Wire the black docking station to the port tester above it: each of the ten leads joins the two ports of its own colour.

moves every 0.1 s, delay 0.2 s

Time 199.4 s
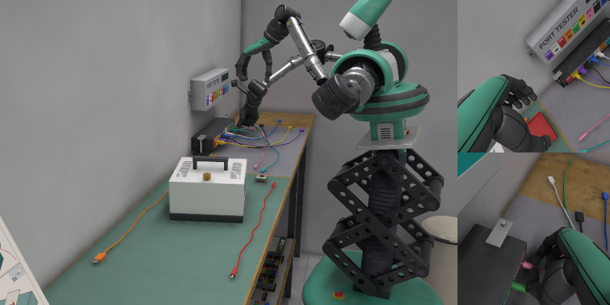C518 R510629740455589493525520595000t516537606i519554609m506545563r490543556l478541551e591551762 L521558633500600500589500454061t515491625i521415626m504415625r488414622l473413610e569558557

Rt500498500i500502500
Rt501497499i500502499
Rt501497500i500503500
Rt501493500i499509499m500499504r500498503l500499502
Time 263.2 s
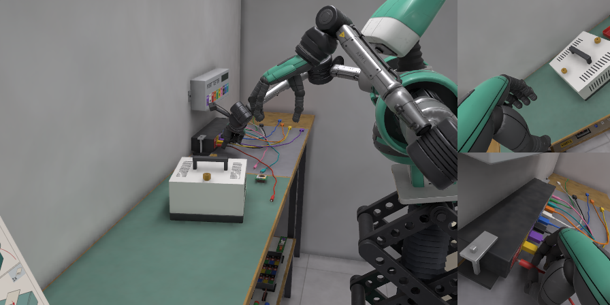C518 R495629670466592517518488598000t517536606i519555608m506544566r490542559l479541553e579553665 L526558500500600500597500476061t515491625i521415626m504415625r488414622l473413610e589559438

R494499501502502500500t504524484i505479483m500501499r500501499
R492499502502502499500i505478482m500501498r500501498l500501499
R491499502
R490499503501500500500l500501499
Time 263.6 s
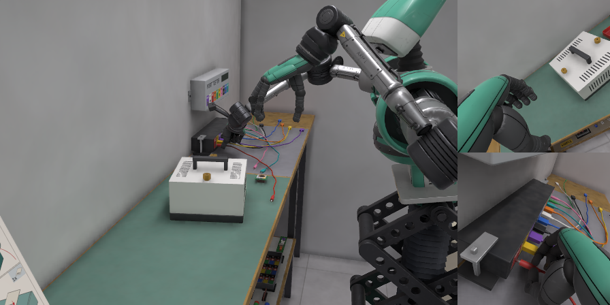C518 R495629670467592520521487597000t517537606i519555608m506545565r490542558l478541552e577553663 L526558500500600500597500476061t515491625i521415626m504415625r488414622l473413610e589559438

hold
hold
hold
R493499502503499499500
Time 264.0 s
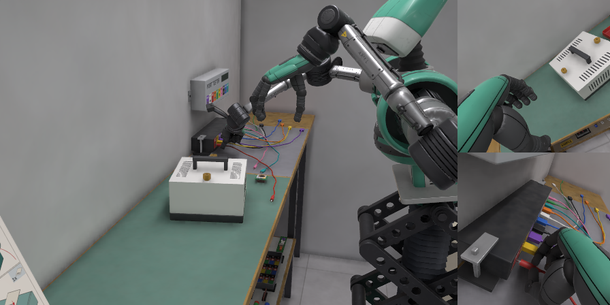C518 R495629670468592521522485596000t517537606i519555608m506545563r490543556l478542551e576554662 L526558500500600500597500476061t515491625i521415626m504415625r488414622l473413610e589559438

R496499501507499498500
R498500500512499497500
R499500499514500496500
R497500499513500497500
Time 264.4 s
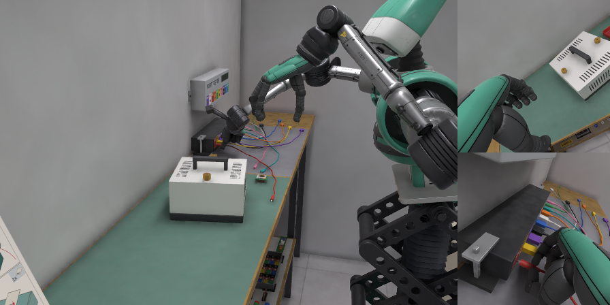C518 R495628670470590530522476595000t517537606i519555608m506545563r490543556l478542551e574554660 L526558500500600500597500476061t515491625i521415626m504415625r488414622l473413610e589559438

R496500499509499498500
R493499500505499499500
R492499501
R490499501
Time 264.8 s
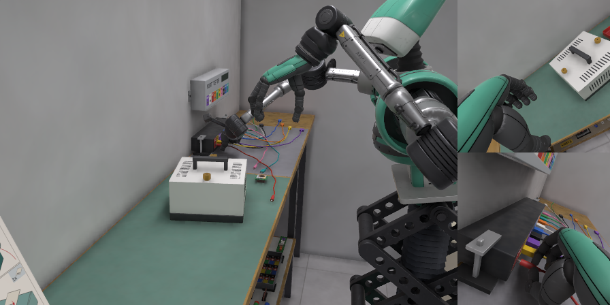C518 R494628671473587542521463590000t516537606i519555609m506545563r490543556l478542551e571556655 L526558500500600500597500476061t515491625i521415626m504415625r488414622l473413610e589559438

R490499501
R491499500
hold
hold
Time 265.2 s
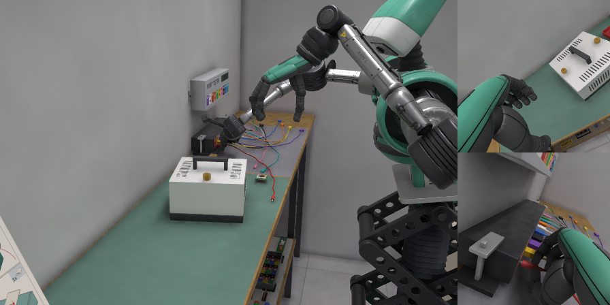C518 R493628671473587542521462590000t514538606i519555609m506545563r490543556l478542551e570557654 L526558501500600500597500476061t515491625i521415626m504415625r488414622l473413610e589559438

R495499500t504512493i503487492
R498498501t501500500i500499500
Rt500499500i500501500
Rt500498500i500502500
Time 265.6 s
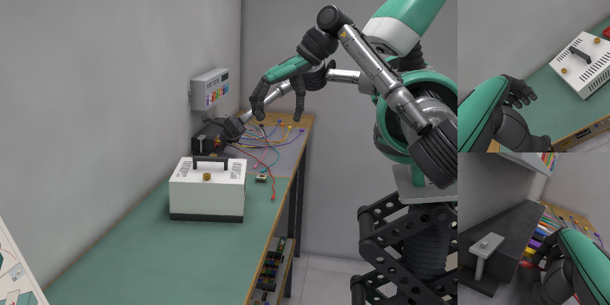C518 R493628671473587542520462590000t514538606i518556609m506545563r490543556l478542551e570556655 L526558500500600500597500476061t515491625i521415626m504415625r488414622l473413610e589559438

Rt500498500i500502500
Rt500497500i500503500
Rt501494500i499507499m500499504r500499502l501498502
R501499500t502495501i499506499m500498507r500497504l500499503
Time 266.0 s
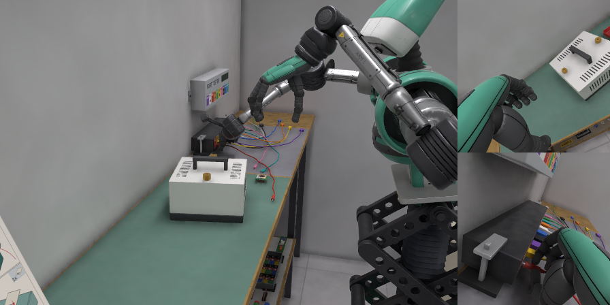C518 R492628671473587542520462590001t514535606i518558609m506545563r490543556l478542551e570556655 L525558500500600500597500476061t515491625i521415626m504415625r488414622l473413610e589559438

Rt503497501i499504499m500498508r500498506l501498505
Rm500500506r500499503l500500504
R501500500499500501500t502505500i501495500m500501505r500500506l501499505
R503500500498500503500
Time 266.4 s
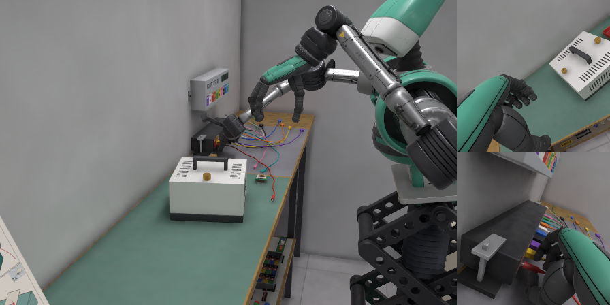C518 R493628671473587542520462590007t516531607i518564608m507543571r490540562l478540556e570556655 L526558500500600500597500476061t515491625i521415626m504415625r488414622l473413610e589559438

R505500499497500504500i501495500
R506501498496500505500i500495500
R507501498495500505500i500495500
R507501498495499505500t500501500i500495500
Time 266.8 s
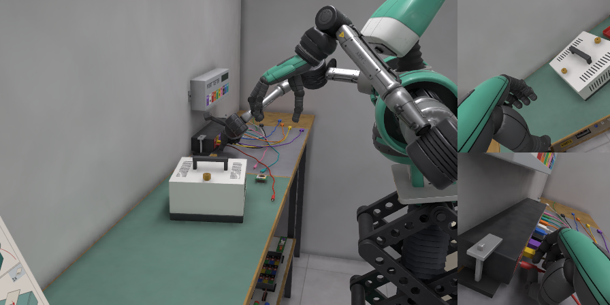C518 R494628671468587539522467592000t517536606i519558608m507544574r490540566l479539559e572555658 L526558500500600500597500476061t515491625i521415626m504415625r488414622l473413610e589559438

R505501499496500505500t500502500i501495499
R502501499497501504500t500503500i500500499
R498500500498502502500t501503498i501495497
R496500500499502501500t502512492i503487491m500500497r500500498l500500498
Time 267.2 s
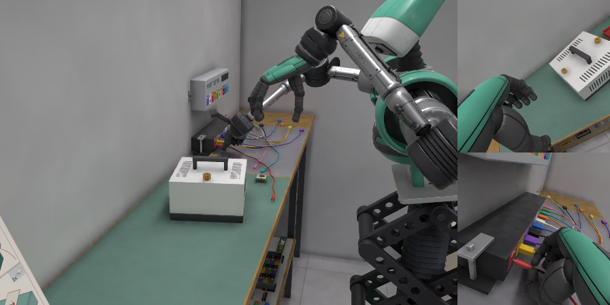C518 R496629670462586534524474593000t517536607i519555609m507544574r490540566l479539559e575554661 L526558501500600500597500476061t515491625i521415626m504415625r488414622l473413610e589559438

R494500501500502500500t503520486i505479485r500500497
R493500501500502500500t504522484i506478482m500500497l501500497
R492499502500503500500t505523484i506476481m500500497r500500497
R491499502t505523484m500500497r500500497l501501498
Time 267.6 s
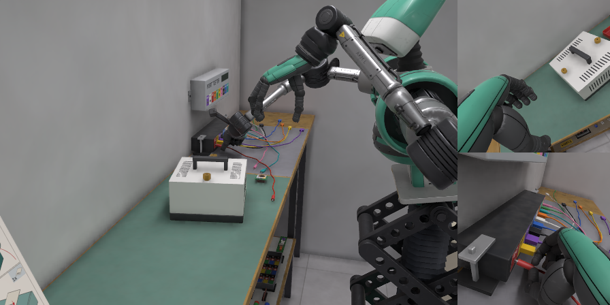C518 R495629670463586534527475593000t516537606i518556609m507544572r490540563l479539557e574555660 L526558500500600500597500476061t515491625i521415626m504415625r488414622l473413610e589559438

R490498502500502501500m500500497l500500498
Rm500500497r500500497l500500498
hold
Rm500500497r500501497l500501498
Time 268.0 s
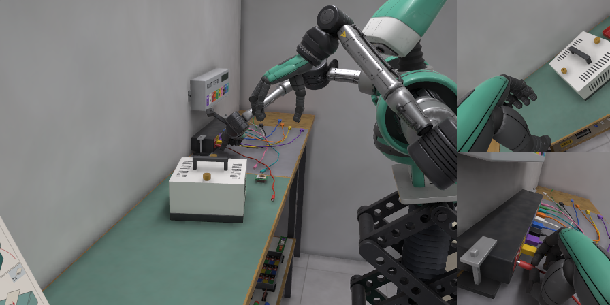C518 R494629671464586535531475592000t515537606i518556610m507544568r490540560l479540555e573556658 L526558500500600500597500476061t515491625i521415626m504415625r488414622l473413610e589559438

hold
R495499501500499500500t503513492i503486491m500500499r500500499l500500499
R499500500t500499500i500499500m500500502r500499501l500499501
R501500500i500501500m500500502
Rt500498500i500502500
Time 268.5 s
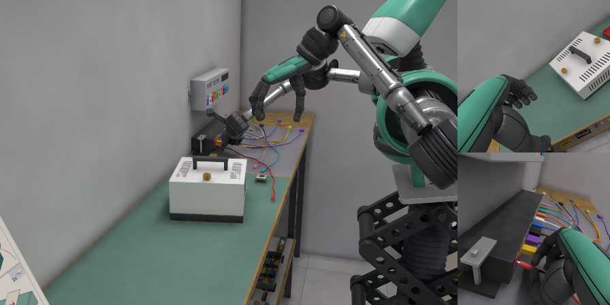C518 R494629671464586535530475592000t515537606i518556610m507544566r490540558l479540553e573556659 L526558500500600500597500476061t515491625i521415626m504415625r488414622l473413610e589559438

R501500499t500497500i500503500
R502500499t500496500i500504500
R504501500502499501500t501495500i499508499m500500503r500500502l500500502
R505503500504497503500t501498500i499505498m500499505r500500503l500500504
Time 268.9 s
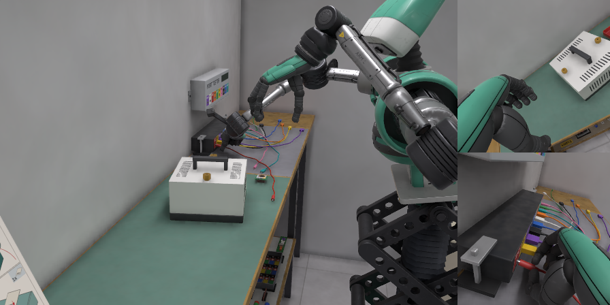C518 R495629670464586535530475592002t515534606i518559610m507544567r490540559l478539554e573556659 L526558500500600500597500476061t515491625i521415626m504415625r488414622l473413610e589559438

R506505500505496505500t502499500m500499505r500500503
R506506501505496506500m499500504l501500504
R505505500504497505500r500500502l501500502
Rr500500502
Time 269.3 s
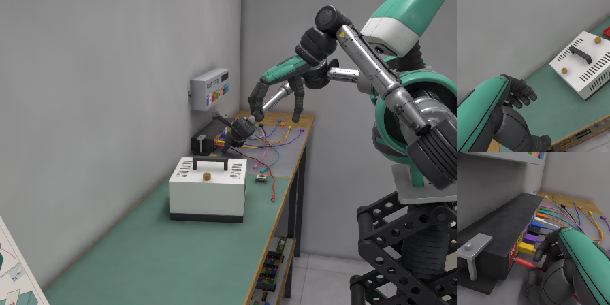C518 R496630670456581539527471592006t517532606i518563607m507543572r490540562l478539558e575556661 L526558500500600500597500476061t515491625i521415626m504415625r488414622l473413610e589559438

Rm500500501r500500502l500500501
R501501501500500500500r500500502
hold
Ri499500500
R501500500t500505500i500496500
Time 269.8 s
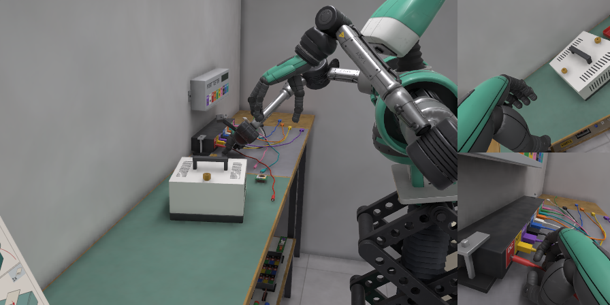C518 R497631670454579540526469592007t517531606i518563607m506543574r491540565l479539560e575556661 L526558500500600500597500476061t515491625i521415626m504415625r488414622l473413610e589559438

R501499500
R501499500i500496500
Ri500495500
R500500499
Ri501495500
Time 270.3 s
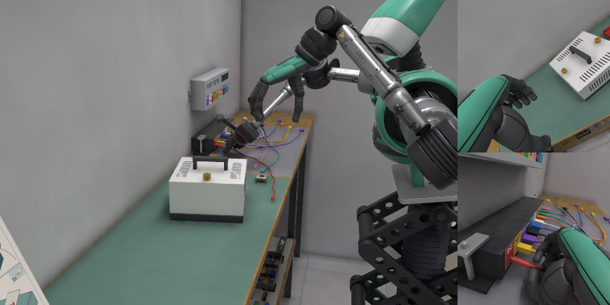C518 R497630670454579540526469592000t517536606i518560608m506543574r491540565l479539560e575556661 L526558501500600500597500476061t515491625i521415626m504415625r488414622l473413610e589559438

R500500499499500499500t501501500i501494499
R499499499499501497500t501502500i501494499
R499497499498502495500t500503500i500495499
R498496499497503492500t500499500i500499500
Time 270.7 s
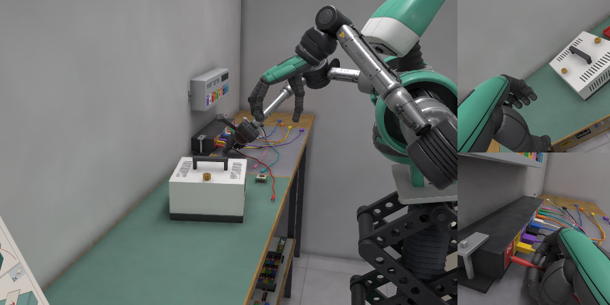C518 R497630670456581539526470592000t518537606i519555608m506543574r491540565l479539560e575556661 L526558500500600500597500476061t515491625i521415626m504415625r488414622l473413610e589559438

R498495499498503491500t501503498i501496498m500500499l500500499
R498496499498502493500t501506496i501493496m500500497r500500497l500500497
R499498500499501495500t502508496i502491495l501500497
R499499500499501498500m500500497
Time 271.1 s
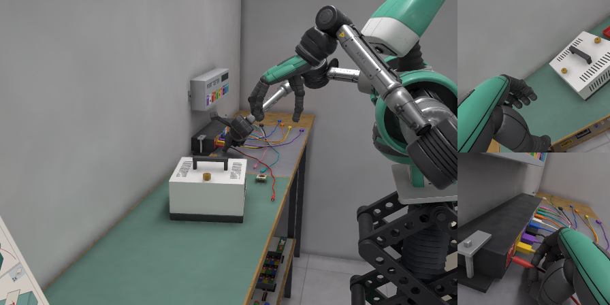C518 R497629669467586538526470592000t517537606i519553608m506543573r491540565l479539559e573555659 L526558500500600500597500476061t515491625i521415626m504415625r488414622l473413610e589559438

Rm500500497r500500497l501501498
Rm500500497l500500498
Rm500500497r500500497l500500498
R497499501t501514492i500487491m500500497r500501497l500500498
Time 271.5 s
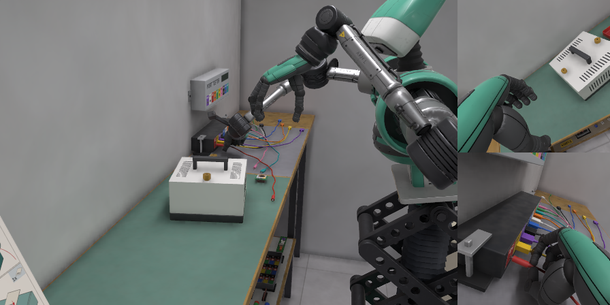C518 R497629669469587537526470592000t518537606i522553608m506543568r491540561l479540555e573555659 L526558501500600500597500476061t515491625i521415626m504415625r488414622l473413610e589559438

R496499502t503521486i502481485m500500497l500501498
R494499502t504523484i503479483m500500497l500501498
R492500502m500501498r499501498l500501498
R491500502t505522485m500501498
R489500502
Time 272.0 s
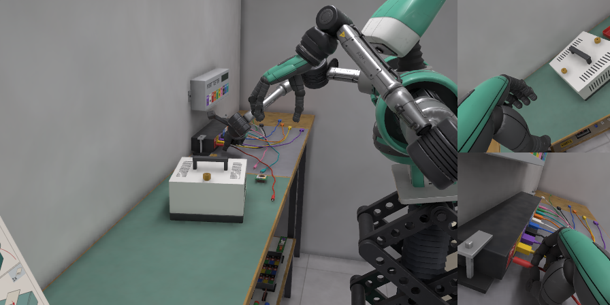C518 R497629670469587537526470592000t516539605i519552607m506544565r491541558l479541553e573556658 L526558500500600500597500476061t515491625i521415626m504415625r488414622l473413610e589559438

R488499502m500501499r500501499l500501499
R487499502
R489500502
Rr500502499
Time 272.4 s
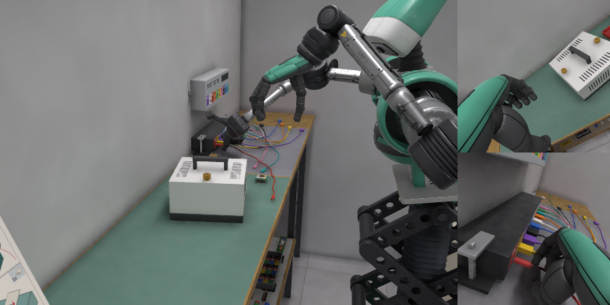C518 R495629670469587538527470592000t515539605i519553607m506545563r490542557l478542551e572556657 L526558500500600500597500476061t515491625i521415626m504415625r488414622l473413610e589559438

hold
hold
R496499500t506521486i505479484
R501500500t504514491i503486490m500500502r500499502l500499501
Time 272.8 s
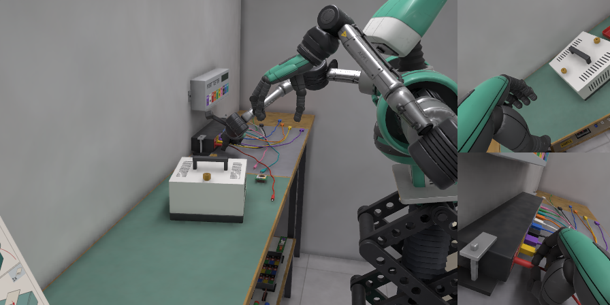C518 R495629670469587538527470592000t515540605i519553607m506545563r490543556l478542551e572556657 L526558500500600500597500476061t515491625i521415626m504415625r488414622l473413610e589559438

R501500500t503502499i500500497m500499503r500497506l500499502
R500500499t502492502i498510500m500499509r500497509l501498507
Rt502489503i498512500m500499506l501498505
R500499500t502488503i498511501l500499503
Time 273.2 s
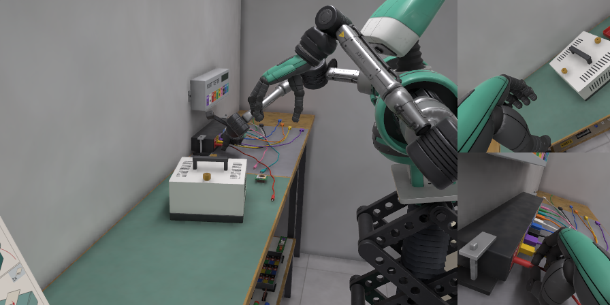C518 R495629670468587537526470592000t516538605i519556607m506544567r490541561l478541554e572556658 L525558500500600500597500476061t515491625i521415626m504415625r488414622l473413610e589559438

R501496501t500495501i499505501m500500502r500500502l500500502
R502491500499500500500t500499499i500501500m500500502l500500502
R504488500494500503500i500498500m500500504
R506488499488500506500t500501499
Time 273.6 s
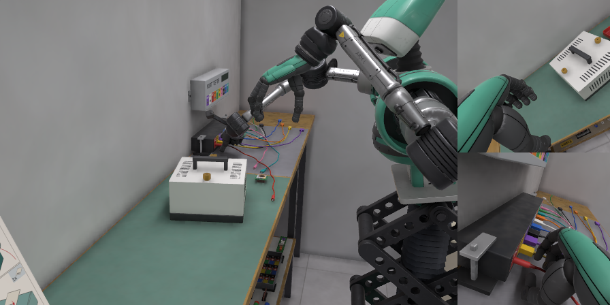C518 R496627670468587537526471592011t518529607i517566608m506544572r490540565l478539558e573555659 L526558500500600500597500476061t515491625i521415626m504415625r488414622l473413610e589559438

R506489499485500507500i500499500m500500502l500500501
R506491499485501507500
R505493499487501506500
R504495499491500504500
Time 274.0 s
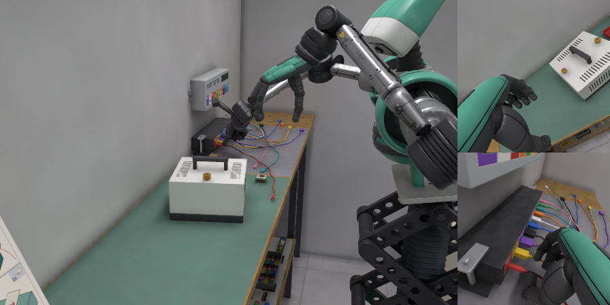C518 R498623669460589521529491595009t518530606i518564608m506544574r490540566l478539559e581551667 L526558501500600500597500476061t515491625i521415626m504415625r488414622l473413610e589559438

R502497500495500502500e506495505
hold
hold
hold
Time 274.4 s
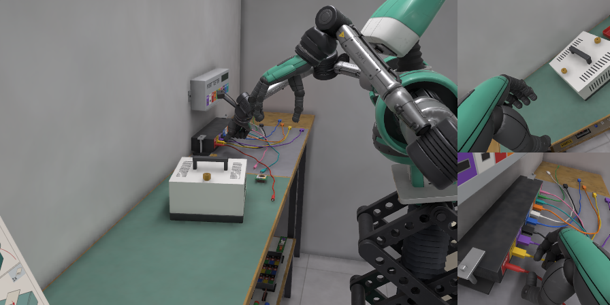C518 R499622669456589513529500596009t518530606i518564608m506544574r490540566l478539559e584549670 L526558500500600500597500476061t515491625i521415626m504415625r488414622l473413610e589559438

R505496498
R511492495500499500500
R518488487500495500500
R522488477500490500500
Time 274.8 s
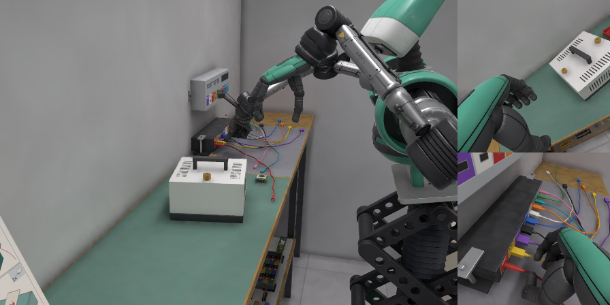C518 R500620668456589513529500596009t518530606i518564608m506544574r490540566l478539559e585548671 L525558500500600500597500476061t515491625i521415626m504415625r488414622l473413610e589559438

R521492469500486500500
R517497464500483500500
R514499462500481500500
R514500462500481499500
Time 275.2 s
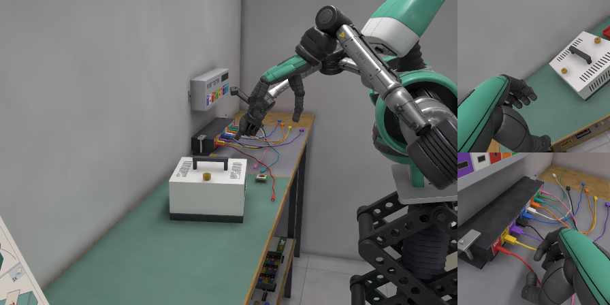C518 R509617656454589505510500599009t518530606i518564608m506544574r490540566l478539559e591546675 L526558500500600500597500476061t515491625i521415626m504415625r488414622l473413610e589559438

R514500462500481499500
R513500462500481500500
R513500462499481500500e501495499
R514501462499481500500
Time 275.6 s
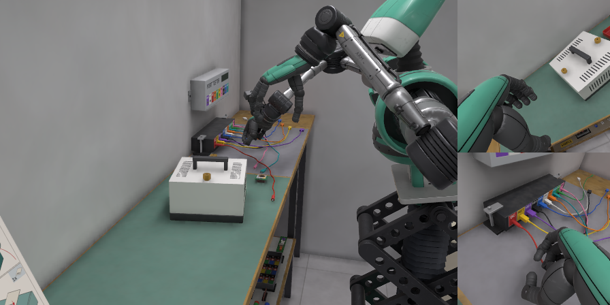C518 R514617639455589492483500599009t518530606i518564608m506544574r490540566l478539559e593545676 L526558500500600500597500476061t515491625i521415626m504415625r488414622l473413610e589559438

R514501462500481500500
R513502462500481500500
R513501462500481500500
R513502462499481500500
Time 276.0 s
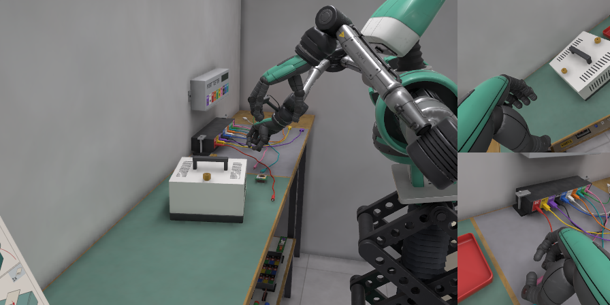C518 R520617622459589481457500590009t518530606i518564608m506544574r490540566l478539559e592543675 L526558500500600500597500476061t515491625i521415626m504415625r488414622l473413610e589559438

R513502463499481500500
R513502463500481499500
R513503462500481500500e490496491
R513503461500481500500
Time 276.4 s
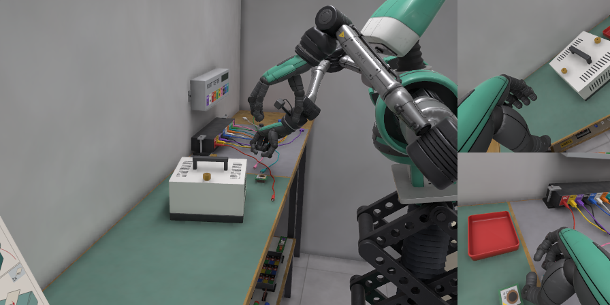C518 R525618606466589470434500575009t518530606i518564608m506544574r490540566l478539559e590543674 L526558500500600500597500476061t515491625i521415626m504415625r488414622l473413610e589559438

R513503462500482500500
R513503462499481500500
R514504462499481500500
R514504462500481500500
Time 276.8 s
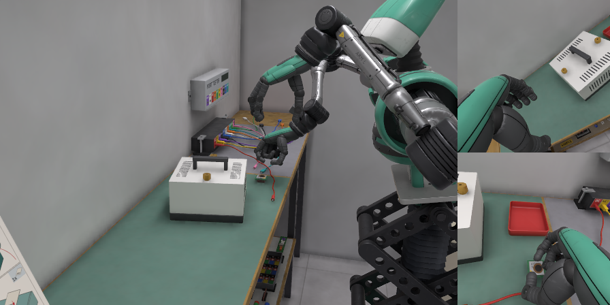C518 R531619590475589462416500555009t518530606i518564608m506544574r490540566l478539559e585543669 L526558500500600500597500476061t515491625i521415626m504415625r488414622l473413610e589559438

R513503462500481500500
R512504462499482500500e486499484
R509509466499483500500
R506515471500485500500
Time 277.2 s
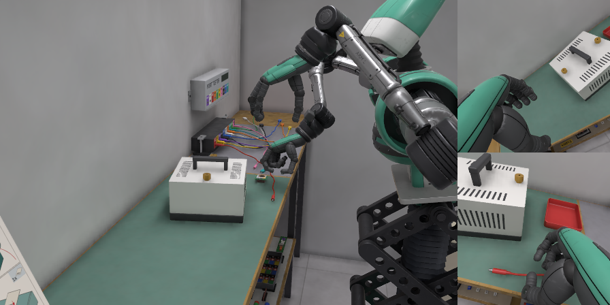C518 R537621573486589457405500530009t518530606i518564608m506544574r490540566l478539559e579543663 L526558500500600499597500476061t515491625i521415626m504415625r488414622l473413610e589559438

R502517483500491500500
R498514494500496500500
R498508500
hold
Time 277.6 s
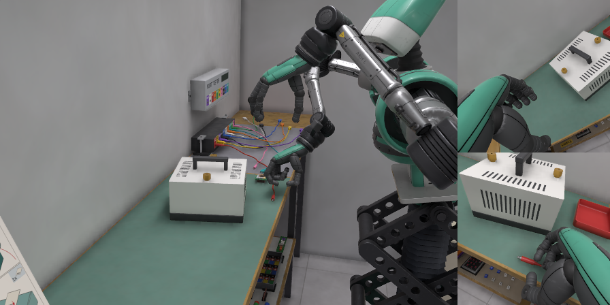C518 R538627565493589455401500516009t518530606i518564608m506544574r490540566l478539559e574547658 L526558500500600500597500476061t515491625i521415626m504415625r488414622l473413610e589559438

hold
hold
R497502502t500502500i500498500
R493505504t500502499i500497499m500500499
R488509506t500501500i500498500m499500500
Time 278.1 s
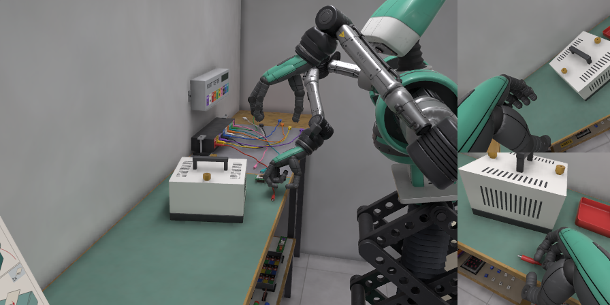C518 R538628565493589455401500516009t518530606i518564608m506544574r490540566l478539559e574547659 L526558500500600500597500476061t515491625i521415626m504415625r488414622l473413610e589559438

R486511507t500503499i500497499m500500499
R490512505t500507498i501493497m500500497r500500497l501500498
R495511503t500500501i500499500m500500501r499500500l501500500
R499509501t500498501i500502501r500500501
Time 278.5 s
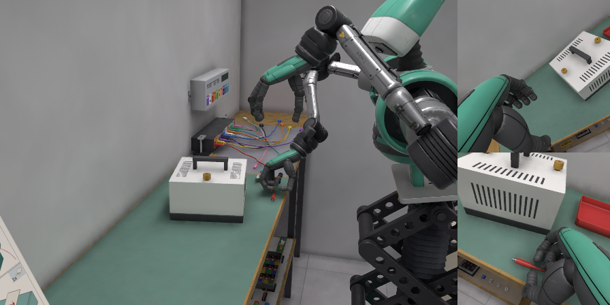C518 R533632568493589455401500516005t518532606i518562607m506543574r490540566l478539559e574550659 L526558500500600500597500476061t515491625i521415626m504415625r488414622l473413610e589559438

R500507500m500500502
R500504500
hold
Ri499501501
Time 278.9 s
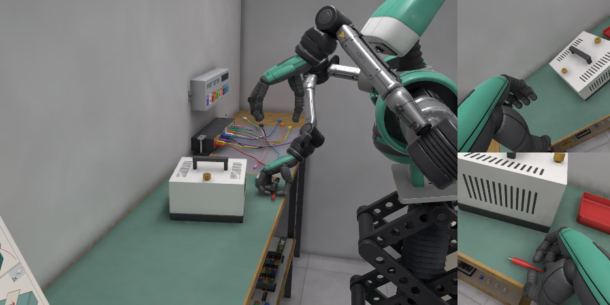C518 R532635568493589455401500516005t518532606i518561607m506543574r490540566l479539559e574552659 L526558500500600500597500476061t515491625i521415626m504415625r488414622l473413610e589559438

hold
Rt500501501i500499501
R501502500t499504501i500496501
R501501500
Rt499504500i500495500
Ri501495500
